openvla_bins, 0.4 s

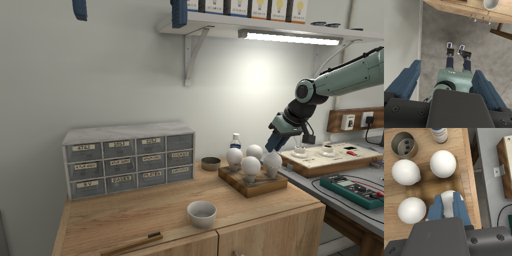R 269 62 756, -22 71 67, 92 -8 39, 20. L -64 -127 249, -1 97 25, 93 -8 36, 94. Camera 380, 1 -97 -25

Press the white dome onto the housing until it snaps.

128 137 130 128 127 128 54 128 128 128 128 128 128 255
